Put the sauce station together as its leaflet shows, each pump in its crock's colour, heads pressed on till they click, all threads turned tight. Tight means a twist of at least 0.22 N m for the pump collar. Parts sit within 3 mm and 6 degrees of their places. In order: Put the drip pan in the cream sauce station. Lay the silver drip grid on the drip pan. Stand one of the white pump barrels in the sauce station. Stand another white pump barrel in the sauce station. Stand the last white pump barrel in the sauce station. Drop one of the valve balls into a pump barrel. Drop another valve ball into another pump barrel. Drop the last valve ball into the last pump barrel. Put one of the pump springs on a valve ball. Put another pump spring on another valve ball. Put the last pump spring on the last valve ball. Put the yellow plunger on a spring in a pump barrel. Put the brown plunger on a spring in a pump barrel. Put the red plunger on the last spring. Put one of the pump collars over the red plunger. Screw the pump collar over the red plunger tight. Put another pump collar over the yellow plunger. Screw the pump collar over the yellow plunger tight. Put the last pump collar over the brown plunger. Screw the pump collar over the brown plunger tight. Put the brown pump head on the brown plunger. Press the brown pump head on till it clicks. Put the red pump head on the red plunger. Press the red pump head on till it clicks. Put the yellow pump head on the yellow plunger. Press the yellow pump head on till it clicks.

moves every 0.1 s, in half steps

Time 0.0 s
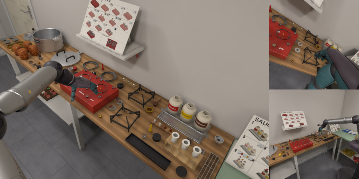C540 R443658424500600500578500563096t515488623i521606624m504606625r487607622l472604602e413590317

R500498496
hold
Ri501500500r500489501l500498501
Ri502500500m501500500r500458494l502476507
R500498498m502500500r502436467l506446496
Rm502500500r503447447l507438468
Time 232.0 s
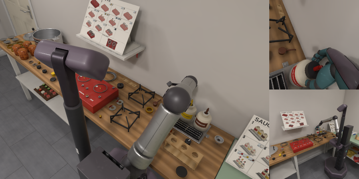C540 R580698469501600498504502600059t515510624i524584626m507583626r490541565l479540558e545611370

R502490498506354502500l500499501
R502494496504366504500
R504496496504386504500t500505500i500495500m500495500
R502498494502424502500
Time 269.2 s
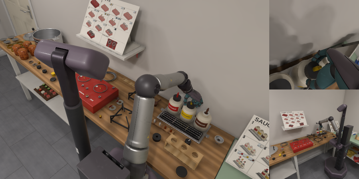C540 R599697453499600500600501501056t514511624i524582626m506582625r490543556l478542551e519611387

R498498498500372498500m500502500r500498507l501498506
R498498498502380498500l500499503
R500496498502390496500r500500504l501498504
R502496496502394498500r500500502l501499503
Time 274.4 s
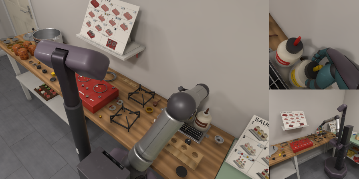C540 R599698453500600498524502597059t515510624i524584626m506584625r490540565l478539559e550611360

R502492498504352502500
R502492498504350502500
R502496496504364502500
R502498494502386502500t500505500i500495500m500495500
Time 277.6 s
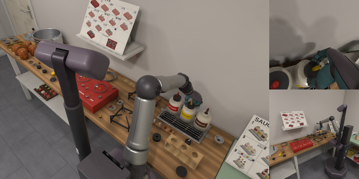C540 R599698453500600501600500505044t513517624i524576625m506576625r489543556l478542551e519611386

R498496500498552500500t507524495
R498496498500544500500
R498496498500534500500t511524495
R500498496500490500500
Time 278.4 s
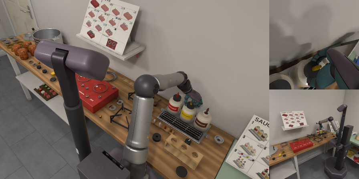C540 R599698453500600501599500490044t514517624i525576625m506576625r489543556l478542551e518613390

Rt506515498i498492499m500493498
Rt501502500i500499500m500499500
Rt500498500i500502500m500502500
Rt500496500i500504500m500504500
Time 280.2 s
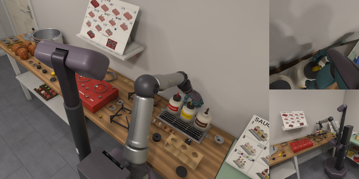C540 R600698453500600500599500489061t515509624i524585625m507585625r490540566l479540559e518613390

R500486496t500498500i500502500m500502500
R500462496500498500500
R500438496502488500500l501500500
R498422496502474500500
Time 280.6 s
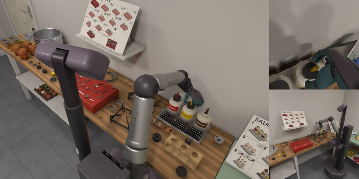C540 R600695453500600500599500490064t515508624i524586625m507586625r490540566l478539560e518612388

R495416492500462500500
R489416489500454500500
R479420481500450500500
R470426474500450500500
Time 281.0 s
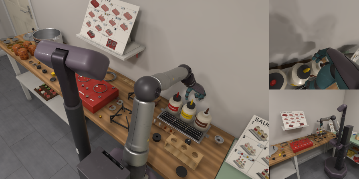C540 R598681452500600501599500513064t515508624i524586625m507586625r490540566l479539560e518606378

R456442463500448500500
R445462456500450500500
R437484452500448500500
R435504448500450500500
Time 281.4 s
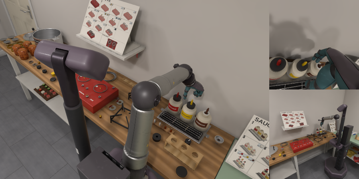C540 R590674446500600500592500540064t515508624i524586625m507586625r490540566l479539560e515601363

R435520450502450500500
R437532450502450500500
R439538452500450500500
R441544452500448500500
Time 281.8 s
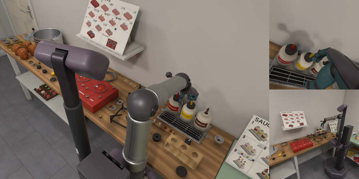C540 R582677439500600501579500561064t515508624i524586625m507586625r490540566l479539560e511599350

R443548454500448500500
R447550456500448500500
R447552458500450500500
R449554459500450500500
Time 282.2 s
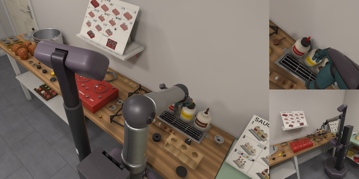C540 R572686432500600500557500582064t515508624i524586625m507586625r490540566l479539560e508599344

R449556459500450500500
R451558459500448500500
R450558461500448500500
R450560463502448500500
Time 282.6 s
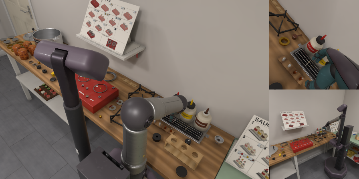C540 R564695426500600500532500595064t515508624i524586625m507586625r490540566l479539560e507599342

R452560463502448500500
R452562463502448498500
R454562463500448498500
R454564465500448500500
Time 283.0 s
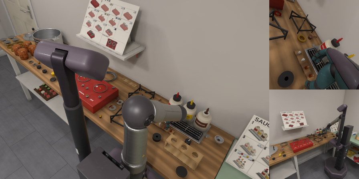C540 R556705420500600500505500600064t515508624i524586625m507586625r490540566l479539560e509599344

R456564465500448500500
R458564467500450500500
R462560469500454500500
R470550476502462500500
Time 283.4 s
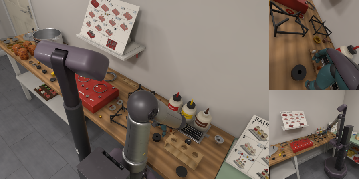C540 R549715415500600500478500598064t515508624i524586625m507586625r490540566l479539560e512599351

R479536483502472500500
R489520489
hold
hold
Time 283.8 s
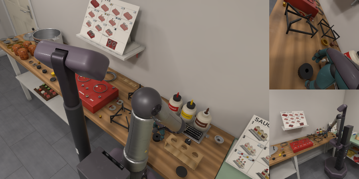C540 R547719413500600501466499594064t515508624i524586625m507586625r490540566l479539560e515600355

hold
hold
R496510496498500500500
R494522494
R492534493
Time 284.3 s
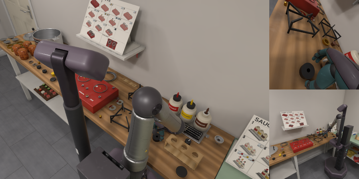C540 R546721412500600500466500594064t515508624i524586625m507586625r490540566l479539560e516600356

R494538496
R496534496
R498524498t500505500i500495500m500495500
R500514498
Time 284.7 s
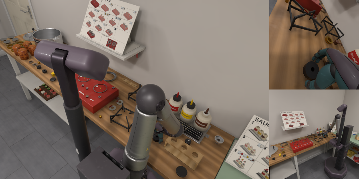C540 R546727412500600500466500594060t515509624i524584625m507584625r490540566l479539560e519601360

Rt500505500i500495500m500495500
Rt500504500i500495500m500495500
Rt500504500i500495500m500495500
Rt500504500i500495500m500495500
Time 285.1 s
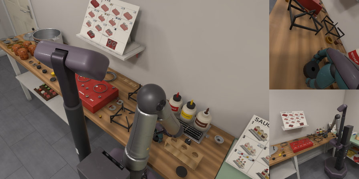C540 R546727412500600500466500594050t515514624i524579626m507579625r490540566l479539560e520601361

Rt500504500i500495500m500495500
Rt500501500i500499500m500499500
Rt500506499i500498499m500498499r500500499l500500499
Rt501511499i499497499m500497499r500500497l500500497
Rt501512498i499495499m499495498l501500497
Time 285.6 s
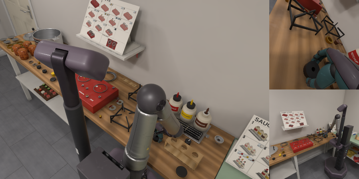C540 R546727412500600500466500594047t515515624i524577625m507577625r490540565l479539559e520601361

R500496498r500500497
R502474500500498500500t500511499i500493500m500493499r500500497l501501497
R506448504500494500500
R521416517500490500500r500500497
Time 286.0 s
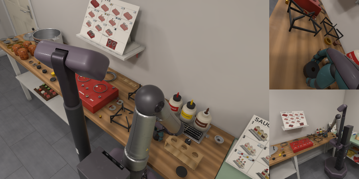C540 R546724412500600500465500594046t515515624i524576626m506576625r490540561l479540555e518601359

R536396530500484500500t501512499m500494499r500501497l500500498
R555388542500482500500
R569388551500480500500t501513498i499495499r500501497l500500498
R579394553500480500500
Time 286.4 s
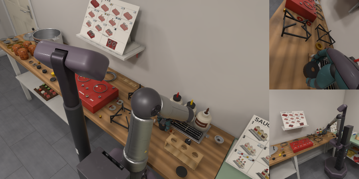C540 R554706420500600500455500590046t515515624i524576626m507576626r490541558l479540553e515600354

R587400556500480500500
R593404554500478500500r500501499l500501499
R599410553500478500500e546520567
R605414547500478500500
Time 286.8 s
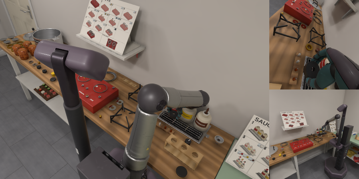C540 R569691429500600500445500584046t515516624i524576625m507576626r490541557l478541551e520602361

R609420543500480500500i499494499r499502499l500501499
R616424536500480500500
R622432528500480500500
R629442518500478500500
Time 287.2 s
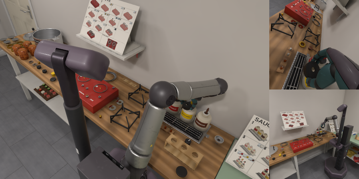C540 R585680434500600500437500578046t515515624i524576625m507576626r490543556l478542551e531607373

R634454511500478500500
R638474505502478500500
R638494501502480500500
R620522500502482500500
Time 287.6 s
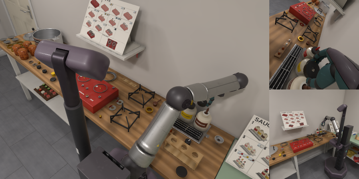C540 R609675437499600500428500569046t515515624i524576625m507576626r489543556l478542551e550619381

R596544500500484498500
R560558502500488498500
R530560500
R510544499
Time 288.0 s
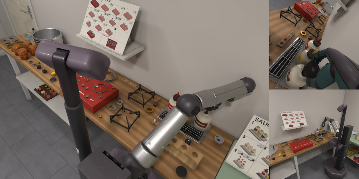C540 R619683437500600500424500564046t515515624i524576625m507576626r489543556l478542551e563631384

R502526498
hold
hold
hold
hold
